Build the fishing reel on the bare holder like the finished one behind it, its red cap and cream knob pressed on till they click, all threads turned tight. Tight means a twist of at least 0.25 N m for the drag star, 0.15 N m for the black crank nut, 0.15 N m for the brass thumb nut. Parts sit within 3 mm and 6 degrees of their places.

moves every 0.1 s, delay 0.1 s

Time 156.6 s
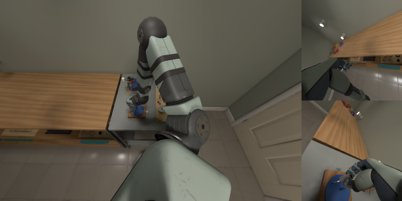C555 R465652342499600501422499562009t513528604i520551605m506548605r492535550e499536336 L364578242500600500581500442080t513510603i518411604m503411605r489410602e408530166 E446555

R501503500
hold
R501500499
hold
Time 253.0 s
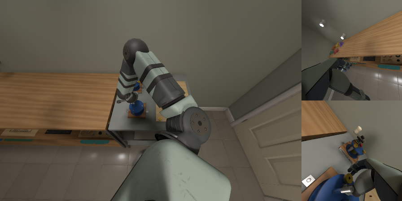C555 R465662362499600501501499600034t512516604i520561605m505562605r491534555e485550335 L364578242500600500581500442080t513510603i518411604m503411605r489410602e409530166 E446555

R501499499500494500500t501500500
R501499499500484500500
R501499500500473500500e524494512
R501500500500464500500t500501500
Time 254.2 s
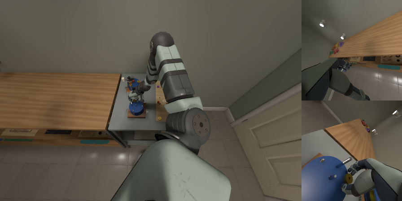C555 R465661362500600500401500513033t513516604i520562605m505562605r491534555e508549345 L364578242500600500581500442080t513510603i518411604m503411605r489410602e408530166 E446555

R501500499500446501500
R502499499500450500500
R501499498500461500500
R501499498499474500500
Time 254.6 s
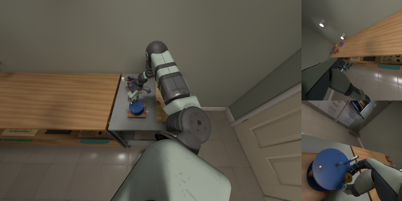C555 R465661362500600501419500442033t513516604i520562605m505562605r491534555e504557346 L364578242500600500581500442080t513510603i518411604m503411605r489410602e409530166 E446555

R501499498500488500500
hold
hold
hold
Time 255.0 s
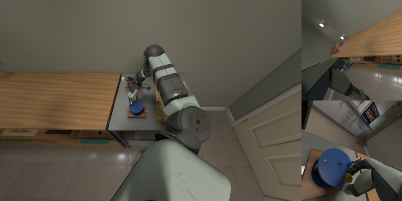C555 R465661362499600501429500429033t513516604i520562605m505562605r491534555e502561346 L364578242500600500581500442080t513510603i518411604m503411605r489410602e409530166 E446555

Rt500503500i500498500m500498500
Rt500506500i500494500m500494500
R501500499500501500500t500509500i500491500m500491500
Rt500501500i500499500m500499500
R501499499500501500500t500509498i499497499m500497499r500500499
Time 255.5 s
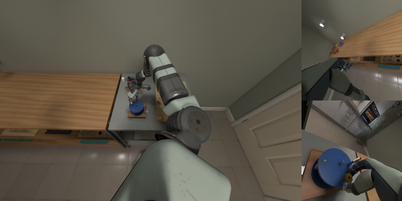C555 R465661362499600501429500430022t513521604i520556605m505557605r491534555e502561346 L364578242500600500581500442080t513510603i518411604m503411605r489410602e409530166 E446555

R500499499500502500500t501517495i499494498m500494497r500500497
R500499499500509500500t501519494i499492498m500492497
R500499498500517500500t501518494i499492498m499492497
R499499498500528500500t502520493i499492498m499491497r500500498
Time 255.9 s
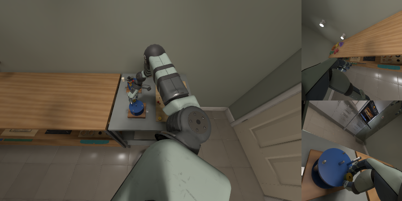C555 R465662362500600501425500434017t513525604i520554604m506555604r491534553e503560346 L364578242500600500581500442080t513510603i518411604m503411605r489410602e408530166 E446555

R499498498500536500500r500500498
R499498499500539500500t503522491i499491497r500500498
R499499499500540500500t503524491i498490497m500489496r500500498
R499499499501541500500r500500498
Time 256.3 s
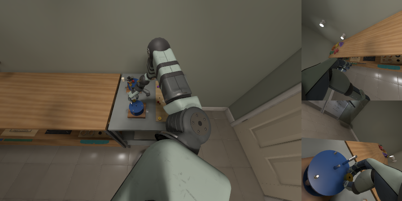C555 R465661362500600500403500475016t512525604i520553605m505554604r491534551e506554346 L364578242500600500581500442080t513510603i518411604m503411605r489410602e408530166 E446555

R499499499501541500500r500501498e506489498
R499499500500541500500
R500499500500540500500
R500499500501540500500r500501499
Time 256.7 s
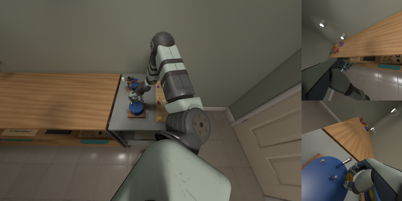C555 R465662362500600500404500526016t512525604i519553605m505554604r491534549e509549345 L363578242500600500581500442080t513510603i518411604m503411605r489410602e408530166 E446555

R500499500501541500500
R500499500500541500500
R500499500500541500500
R500499500501541500500
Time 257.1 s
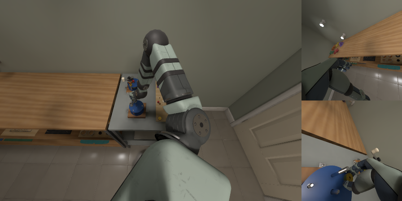C555 R465662362500600500440500580016t512525604i519553605m505554605r491536548e501546342 L364578242500600500582500442080t513510603i518411604m503411605r489410602e408530166 E446555

R500499500501540500500
R500499501500533500500
R501499501500525500500t506524491r500501499
R501499500500514500500
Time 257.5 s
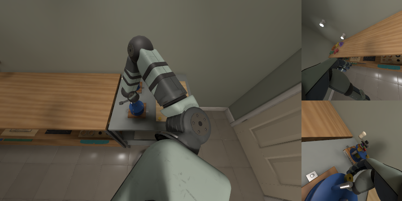C555 R465662362499600500489500599016t509525604i519552605m505555605r491536548e489549337 L364578242500600500581500442080t513510603i518411604m503411605r489410602e409530166 E446555

R502499500
Rt508524491m499488495
hold
Rt507519494i499493498m499491497
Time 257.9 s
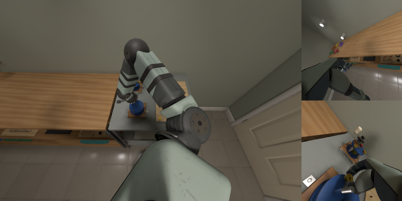C555 R465662362499600500500500600016t510525604i519552605m505555605r491537547e486550336 L364578242500600500581500442080t513510603i518411604m503411605r489410602e409530166 E446555

R501499500t502507498i500498499m500497499
Rt499500500i500500499m501500500
R501499500t499500500i500501500m501501500
Rt500500499m500501500
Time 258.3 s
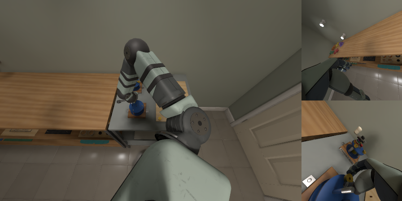C555 R465662363499600500501500600019t509523604i520553604m506556605r491537547e486550336 L364578242500600500581500442080t513510603i518411604m503411605r489410602e409530166 E446555

Rt500500499i500501500
Rt500498500i499503500m500503500
Rt501493500i500508500m500506500r500499502
Rt502493501r500498505
Rt503496501m500503500r500498505
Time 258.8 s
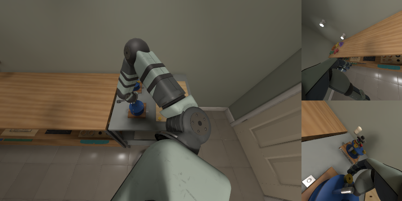C555 R465661363499600500501500600029t510518604i519559605m506561605r491536548e486550336 L364578242500600500581500442080t513510603i518411604m503411605r489410602e409530166 E446555

Rr500498505
Rt502500500r500499504
Rt502501500i500500501
Rr500500502
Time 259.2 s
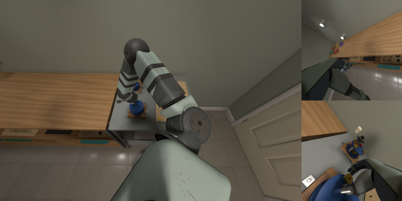C555 R465661363499600500501500600033t512516605i520562605m506562605r492533554e486550336 L364578242500600500581500442080t513510603i518411604m503411605r489410602e409530166 E446555

R501499499500498500500
R501499499500490500500
R501500499500479500500
R502500499500468500500
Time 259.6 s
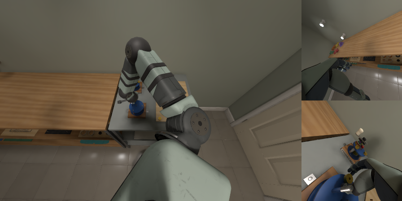C555 R465661362499600500491500600032t513517605i520562606m506562605r492534555e487550336 L364578242500600500581500442080t513510603i518411604m503411605r489410602e409530166 E446555

R502500500500460500500t499500500
R502500500500457500500
R501499500500457500500
R501499499500456501500e531504512
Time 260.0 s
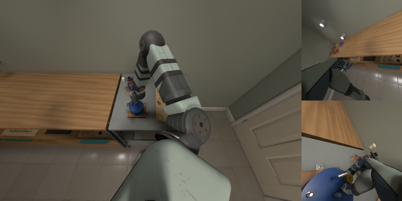C555 R465662362500600500440500580032t513517605i520562606m506562605r492534555e499547341 L364578242500600500581500442080t513510603i518411604m503411605r489410602e408530166 E446555

R500499499500452501500
R500499500500448501500
R501499499500446500500
R501499499500447500500
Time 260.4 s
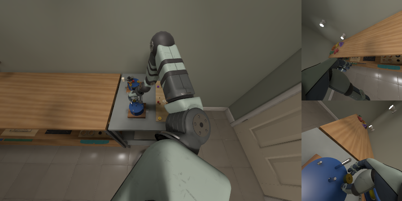C555 R465661362500600501402500522032t513517605i520562606m506562605r492534555e509549345 L364578242500600500581500442080t513510603i518411604m503411605r489410602e408530166 E446555

R501499499500456500500
R501499498500468501500
R501499498500483500500
R501499498500494500500
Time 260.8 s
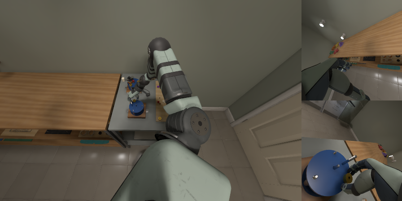C555 R465661362499600501406500466032t513517605i520562606m506562605r492534555e507554346 L364578242500600500581500442080t513510603i518411604m503411605r489410602e409530166 E446555

R501499499
hold
Rt500502500i500497500m500498500
Rt500506500i500494500m500494500
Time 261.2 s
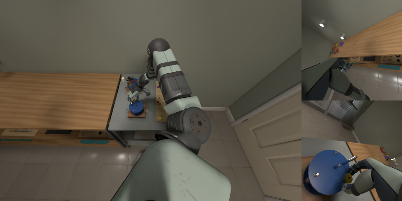C555 R465661362500600501407500464032t513517605i520562606m506562605r492534555e506555346 L364578242500600500581500442080t513510603i518411604m503411605r489410602e408530166 E446555

R501500498500501500500i500493500m500491500
Rt500505500i500493500m500495500
R500499499500501500500t500500499i500495500m500494500
Rt501507498i500497499m500497499
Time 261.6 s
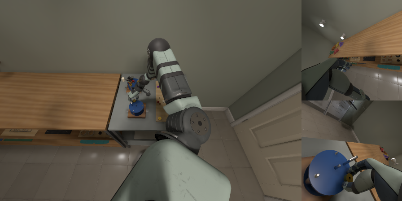C555 R465662362500600501406500465020t513522605i520554606m506555606r492534555e506555346 L364578242500600500581500442080t513510603i518411604m503411605r489410602e408530166 E446555

R500499499500502500500t501517495i499493497m499493497r500500498
R501499499500508500500t502526491i498490496m499490495
R500498499500516500500i498490496m499490495r500500497
R500498499500526500500t502525491i498489496m499488495
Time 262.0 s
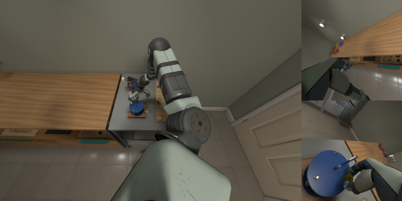C555 R465662362500600500404500473016t512524604i519552605m505554605r492534554e506554346 L364578242500600500581500442080t513510603i518411604m503411605r489410602e408530166 E446555

R499498500500534500500r500500498
R499498501501538500500t505524491m500487494r500500498
R499498501501538501500t507524491i499490497r500500498e504491498
R500499502501539501500
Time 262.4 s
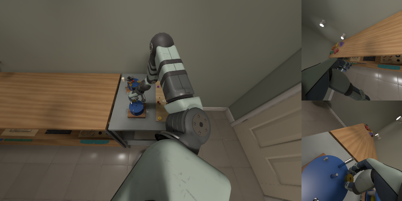C555 R465662362500600500402500520015t509524604i519550604m505554605r492534551e508550346 L364578242500600500582500442080t513510603i518411604m503411605r489410602e408530166 E446555

R500499502500539500500i499492497r500501498
R500499502500539499500t509525491r500501498
R501499502501539499500
R502499502501539500500t511525490m498485493r500501498
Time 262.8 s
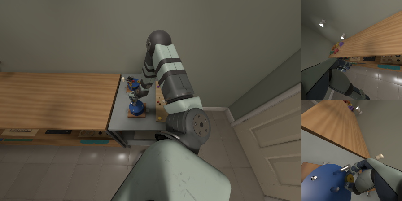C555 R464662362500600499427500568015t507524604i520548604m507555605r492534549e506547344 L364578242500600500581500442080t513510603i518411604m503411605r489410602e408530167 E446555

R502499502501539500500
R503499503501539500500t514525491r500501499
R503498503501539499500
R506499503501533499500t506523491i499496499m497481491
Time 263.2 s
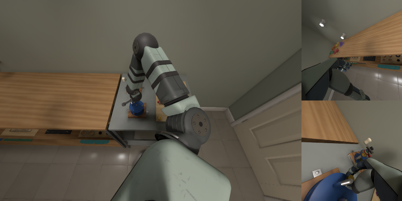C555 R464661362498600500472499596004t517533602i519544603m507555605r491536547e494548340 L364578242500600500581500442080t513510603i518411604m503411605r489410602e409530167 E446555

R508500501500524499500t496512494i499494498m498486494r500501500
R507500498500513499500t495507497i499493498m499490496e493507498
Rt495504498i499494498m500492497e497505500
Rt495501500i500496499m499493498
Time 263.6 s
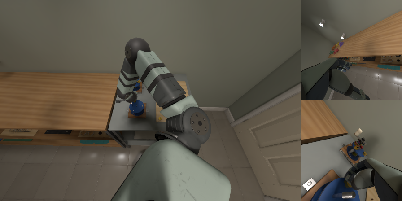C555 R464661363498600501500499600000t520539601i519546604m506551604r491536547e488550336 L364578242500600500582500442080t513510603i518411604m503411605r489410602e410530165 E446555

Rt494499501i500498500m499494499
R507501497499501499500t494497501m499495498
Rt494493502i500502500m500499499r500499502
Rt493485503i500510501m500506500r500498505
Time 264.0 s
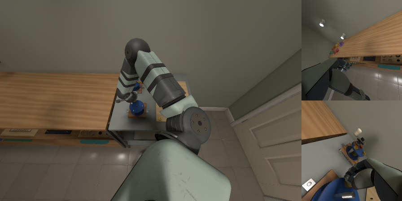C555 R464661363498600502501498600000t520537601i519547605m505551605r491537547e488550336 L364578242500600500581500442080t513510603i518411604m503411605r489410602e410530165 E446555

Rt493480503i501514501m500510500r500499506
Rt492479503i500512501m500510500r500499505
Rt490477503i500507500m500506500r500499504
Rt488475503m500502500
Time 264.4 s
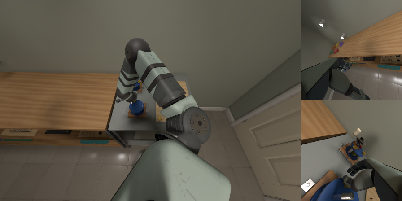C555 R464661363498600502501498600016t520532602i520560606m505561605r492535554e487550336 L364578242500600500581500442080t513510603i518411604m503411605r489410602e409530165 E446555

Rt487473502
Rt485471501
R507503492t484469501
Rt482468500
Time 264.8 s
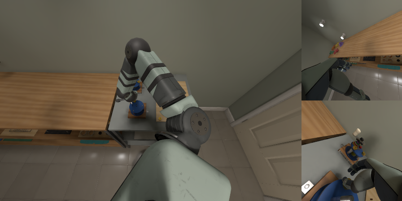C555 R464660364498600502502498600021t519528602i520562605m505562605r492534555e488550335 L364578242500600500581500442080t513510603i518411604m503411605r489410602e410530165 E446555

Rt485475499
Rt497494499
Rt505509501
Rt507514502
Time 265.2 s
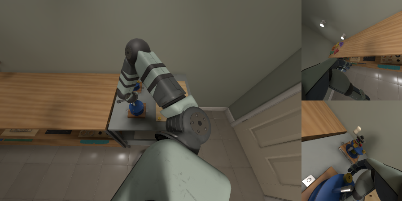C555 R465661363499600501501499600050t504500603i520562605m505562605r492534555e486551337 L364578242500600500581500442080t513510603i518411604m503411605r489410602e408530166 E446555

Rt508514501
Rt506510501
Rt504507500
Rt503503500i500501500m500501500
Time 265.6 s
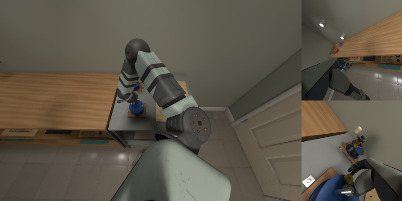C555 R465662362499600501501499600034t512515605i520562605m505562605r492534555e487551336 L364578242500600500581500442080t513510603i518411604m503411605r489410602e409530166 E446555

R501496499
R501491500i500501500
R503482498500501500500t501499500
R507474495500503499500t500498500
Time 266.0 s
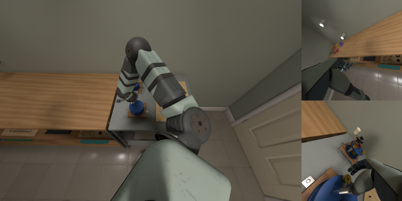C555 R465659362499600501501499600033t514517605i520563605m505563605r492534555e488549336 L364578242500600500581500442080t513510603i518411604m503411605r489410602e409530166 E446555

R517474489500509500500t499498500
R529481483500515500500
R539492477500520500500t499499500
R544502474500523500500
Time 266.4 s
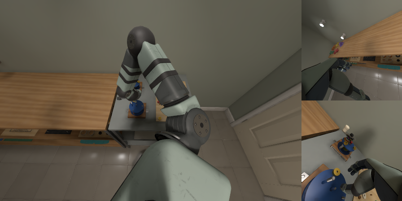C555 R473650357499600501517500599035t513516605i520563605m505563605r492534555e491541335 L364578242500600500581500442080t513510603i518411604m503411605r489410602e409530166 E446555

R545510474500524499500
R545514475500524499500
R544518475500523500500
R544521475500523500500
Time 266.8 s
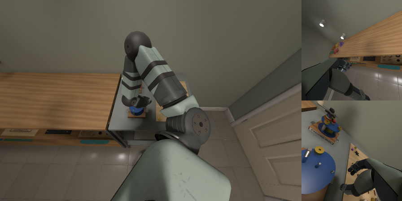C555 R492655347500600501549500587035t513515605i520563605m505563605r492534555e488545335 L364578242500600500581500442080t513510603i518411604m503411605r489410602e409530166 E446555

R542523475500522500500e497531510
R541523476500522500500
R535524479500519500500
R528524484500514500500
